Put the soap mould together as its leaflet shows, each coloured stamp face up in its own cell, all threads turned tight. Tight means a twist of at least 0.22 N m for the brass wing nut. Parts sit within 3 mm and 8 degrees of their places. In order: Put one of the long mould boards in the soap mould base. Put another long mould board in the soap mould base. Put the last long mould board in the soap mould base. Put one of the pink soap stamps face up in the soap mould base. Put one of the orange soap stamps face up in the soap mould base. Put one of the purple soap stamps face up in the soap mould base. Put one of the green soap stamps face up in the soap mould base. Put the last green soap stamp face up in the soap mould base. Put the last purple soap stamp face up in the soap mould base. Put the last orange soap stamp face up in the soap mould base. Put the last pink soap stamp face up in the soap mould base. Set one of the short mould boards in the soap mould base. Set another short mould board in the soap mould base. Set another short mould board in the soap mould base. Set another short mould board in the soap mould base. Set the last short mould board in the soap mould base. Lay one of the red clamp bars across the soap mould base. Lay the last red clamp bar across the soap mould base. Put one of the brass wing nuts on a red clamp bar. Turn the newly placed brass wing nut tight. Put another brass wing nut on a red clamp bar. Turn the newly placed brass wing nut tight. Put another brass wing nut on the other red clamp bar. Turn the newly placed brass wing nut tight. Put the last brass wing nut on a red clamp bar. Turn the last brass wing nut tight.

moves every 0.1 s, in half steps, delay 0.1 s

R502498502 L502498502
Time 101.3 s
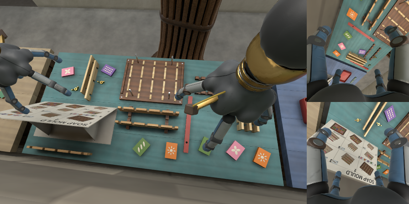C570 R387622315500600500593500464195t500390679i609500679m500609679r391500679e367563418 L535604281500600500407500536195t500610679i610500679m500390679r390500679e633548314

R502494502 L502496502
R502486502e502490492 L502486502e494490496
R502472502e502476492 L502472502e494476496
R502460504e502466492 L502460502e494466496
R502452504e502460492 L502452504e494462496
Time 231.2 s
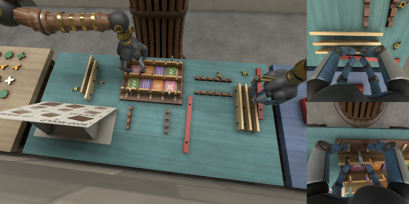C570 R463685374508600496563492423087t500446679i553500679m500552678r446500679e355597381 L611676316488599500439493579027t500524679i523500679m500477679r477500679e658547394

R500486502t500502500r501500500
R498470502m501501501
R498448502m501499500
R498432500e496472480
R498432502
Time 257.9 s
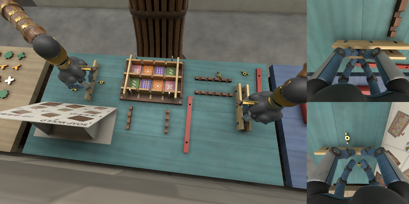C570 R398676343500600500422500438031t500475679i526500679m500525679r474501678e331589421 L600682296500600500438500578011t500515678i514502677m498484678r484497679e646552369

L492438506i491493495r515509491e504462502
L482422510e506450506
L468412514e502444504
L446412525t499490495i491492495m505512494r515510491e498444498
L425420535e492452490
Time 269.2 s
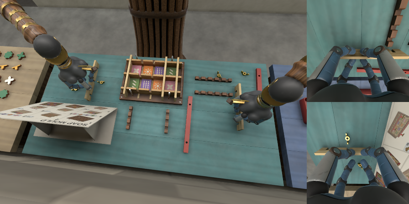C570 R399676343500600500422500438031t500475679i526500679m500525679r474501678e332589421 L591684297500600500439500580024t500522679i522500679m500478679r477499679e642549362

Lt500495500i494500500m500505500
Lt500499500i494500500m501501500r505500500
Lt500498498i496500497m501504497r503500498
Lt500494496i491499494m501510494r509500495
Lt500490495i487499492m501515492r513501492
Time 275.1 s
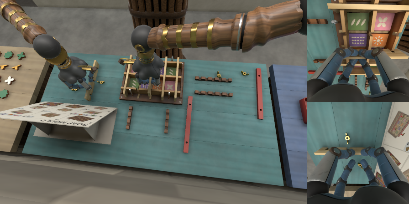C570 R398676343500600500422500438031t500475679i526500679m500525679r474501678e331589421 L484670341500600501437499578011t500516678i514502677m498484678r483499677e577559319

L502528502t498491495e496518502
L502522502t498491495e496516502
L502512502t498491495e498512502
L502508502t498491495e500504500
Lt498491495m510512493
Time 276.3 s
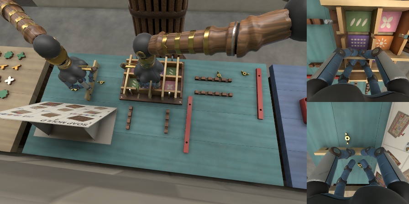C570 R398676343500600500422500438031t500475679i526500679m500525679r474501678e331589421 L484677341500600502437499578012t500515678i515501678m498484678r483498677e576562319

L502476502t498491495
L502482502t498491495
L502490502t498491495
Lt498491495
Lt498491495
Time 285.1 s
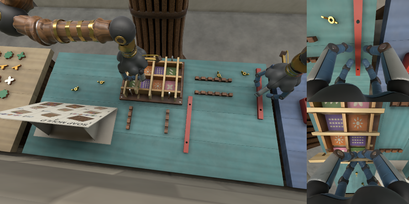C570 R468663343499600500422499438011t500485678i514497677m498515677r484502677e367596367 L625684328500600500583500556049t500535679i534500679m500466679r465500679e657537392

R498512502506514498500
R498514502504510498500
R498516502
R498522502t499511494
R498526502
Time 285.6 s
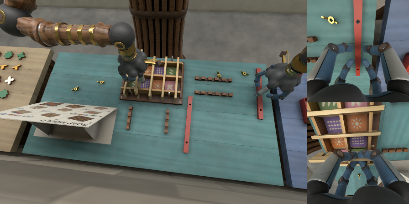C570 R468666343501600503417502444011t500485678i514497677m498515677r484502677e367599369 L625684328500600500583500556049t500535679i534500679m500466679r465500679e657537392

R498530502
R498532502e502508504
R498530502e502506502
R498526502
R498518502
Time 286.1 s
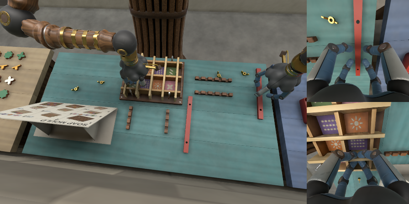C570 R468675343501600503418502443011t500485678i514497677m498515677r484502677e368601371 L625684328500600500583500556049t500535679i534500679m500466679r465500679e657537392

R498510502
hold
hold
hold
Rt500506497i496504498m504494497r506496497 L498506502e502516504
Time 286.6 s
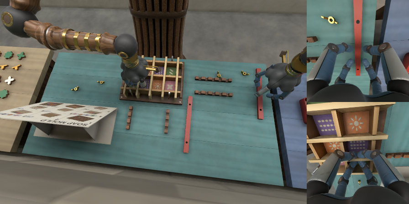C570 R468678343501600503417502444011t500485678i514497677m498515677r484502677e368603372 L625684328500600500583500556049t500535679i534500679m500466679r465500679e657537392

R498498502500498500500t500501500i499500500m500499500r501500500 L498516502e504532508
Rt500499500i501500500m500501500r499500500 L498524502498502498500e504550516
Rt500498500i502501500m501502500r498499500 L498526502e504560522
Rt500498499i503501500m501502499r498499499 L498520502e502552518
Rt500497499i504501500m501503499r498499499 L498514502e502536516
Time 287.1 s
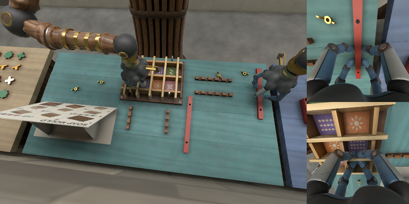C570 R468678343501600503418502443014t500483679i515496677m497517678r482503678e368602372 L625689328500600500583500555049t500535679i534500679m500466679r465500679e658547396

Rt500496500i505501500m501504500r496499500 Le500518506
Rt500497500i503501500
L498500502500500500500
Rt500499500i502501501m501502501r499499501 Li501500500
Rt500496501i505502501m501504501r497498501 Lt500497500i498500500m500502500r503500500
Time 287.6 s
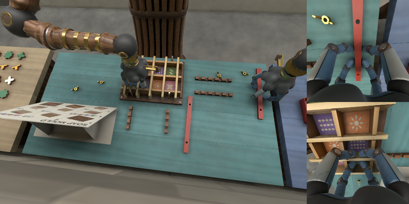C570 R468678343501600503418502443023t500479678i520498677m498521678r478502677e368602371 L625691328500600500583500555049t500535679i534500679m500466679r466500679e659551398

R498486502m501504501 Lt500495500i495500500m500504500r505500500
R498472502i504501501m501503501r497498501 L498500502500498500500
R498460502 Lt500495500i495500500m500504500r505500500
R496454502m501501500e496480488 Lt500495500i495500500m500505500r505500500
R478466506e482478500 Lt500495500i495500500r505500500
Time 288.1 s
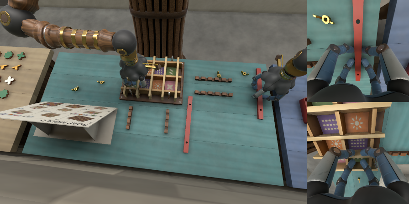C570 R468673343501600503418502443031t500475679i525499678m499525679r475500679e367601371 L625691328500600500583500556040t500530679i530500679m500469679r470500679e659551398

R456482509500498500500e464482519 Lt500499500i499500500m500505500r505500500
R430492513e445480539 Lt500497498i495500498m500504498r505500498
R410496515500496500500e429474555 Lt500491495i486500493m500513493r513500493
R394496518498494500500e419466571 Lt500484492i478500488m499520489r520499488
R384498520498492500500e417458581 Lt500484492i478502488m498521489r521498488
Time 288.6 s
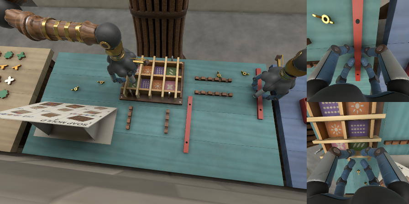C570 R453667345501600502419502441031t500475679i525499678m500525679r475500679e354595379 L625691328500600500583500556033t500526678i526499678m501474678r475501678e659551398

R380504522500492502500e421454585 Li479505489m497518490r518496490
R382512522500492502500e431456587 Li483510491m494515492r515493492
R392528518500494500500e445464585 L500498502i484511491m493515492r515492492
R406544515500494500500e461478575 L500496502i484512491r515491492
R432552513498496502500e481494550 L498484502500502500500
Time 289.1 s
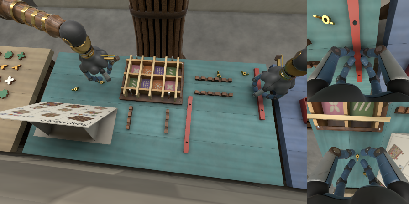C570 R422671350501600501424501435031t500475679i525499678m500526679r475500679e334583404 L625692328500600500583500556024t500523677i522494676m504478676r479505676e659551398

R460554509498498502500e494506526 L498470502i484514491m492515492r515489492
R482544504 L496456500500506500500
R494528502500498500500 L492442500500510500500i484516491m491515492r515488492
R498512502 L480424500500514500500
L462412503500518500500i483517491m490515492r515487492e498432494
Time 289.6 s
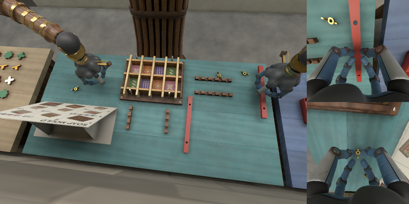C570 R412683352500600500426500433031t500475679i525499678m500526679r475500679e331584412 L624682328500600500585500552025t500523677i522495676m504478676r479504676e659544399

L436412503500524500500e492438480
L410424501500528500500t501487493i483517490m489515492r515486491e487448466
R498500502 L390446498500532500500e481468444
L380468498502536500500t501487493m488515492e475488426
L374486500502538502500t501487493m487515491r515485491e469508416
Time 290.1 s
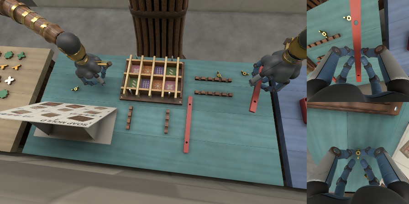C570 R411684352500600500426500433031t500475679i525499678m500526679r475500679e332584412 L605662328501600499595499530025t500523677i522495677m504478676r479503676e657529393

L374494500502538502500e465518413
L374498500500540502500e455524405
L372498502500542502500e447524401
L372498502500542502500t501487493m485515491e438522399
L374498500500540500500e428524397
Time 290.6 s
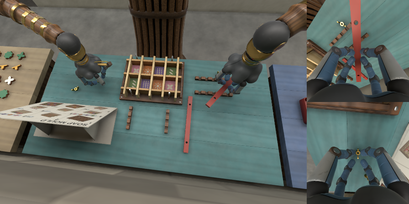C570 R412684352500600500426500433031t500475679i525499678m500526679r475500679e331584412 L569660327500600500600500491025t500523677i522495677m504478676r479503676e646532368

L374498500500540500500e420524399
L374498500500540502500t501487493m485515491r516485491e411522403
L374498500500540502500t501487492
L374498500500538502500t501487492
L376498502500536502500t501487492
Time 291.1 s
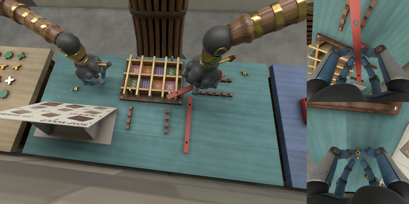C570 R411684352500600500426500433031t500475679i525499678m500526679r475500679e331584412 L534660326500600500589500454025t500523677i522495676m503478676r479503676e623538341

L376498502498534502500t501487493e387520430
L376498500498532500500t501487493e379512434
L378498500500528502500t501487493e381516446
L390498500500522502500t501487493e397520462
L408498501498518502500t501487493e412516471
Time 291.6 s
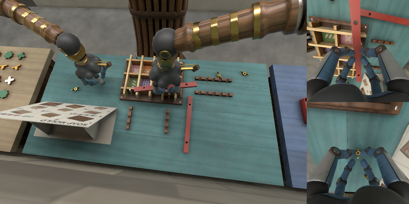C570 R411684352500600500426500433031t500475679i525499678m500526679r475500679e331585412 L499660326500600500570500428025t500523677i522495676m503478676r479503676e592543322

L434502501498512502500t502487493m485515491e432514481
L460510503500506502500t502487493e460520491
L482514500t502487493e480516496
L498520502t502486493e492520500
L504514502t502486492
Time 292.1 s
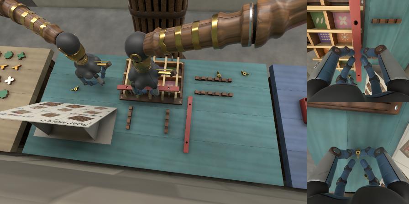C570 R411684352500600500426500433031t500475679i525499678m500526679r475500679e331584412 L482662326500600500562500421025t500523677i522495676m503478676r479503676e575547317

Lt502486492
Lt502486492
Lt502486492
Lt502486492
Lt502486492
Lt502486492
Lt502486492
R504498502 L504498500t502486492
